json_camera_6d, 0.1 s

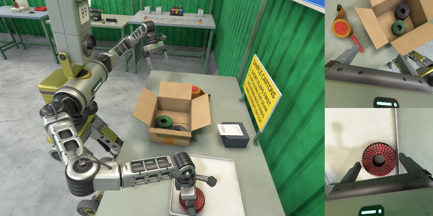R 113 339 704, 23 77 60, -7 63 -78, 109. L -19 -251 1066, 27 91 32, -74 41 -53, 110. Base. Camera 753, 2 -77 -63
{"right": {"position": [0.113, 0.339, 0.704], "rotation": [0.970, -0.140, -0.199, -0.069, 0.628, -0.775], "gripper": 0.109}, "left": {"position": [-0.019, -0.251, 1.066], "rotation": [0.612, 0.093, -0.786, -0.742, 0.412, -0.529], "gripper": 0.110}, "base": [0.000, 0.000, 0.000]}

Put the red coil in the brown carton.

{"right": {"position": [0.113, 0.347, 0.710], "rotation": [0.970, -0.140, -0.200, -0.070, 0.627, -0.776], "gripper": 0.109}, "left": {"position": [-0.019, -0.251, 1.066], "rotation": [0.612, 0.093, -0.785, -0.742, 0.412, -0.529], "gripper": 0.110}, "base": [0.000, 0.000, 0.000]}
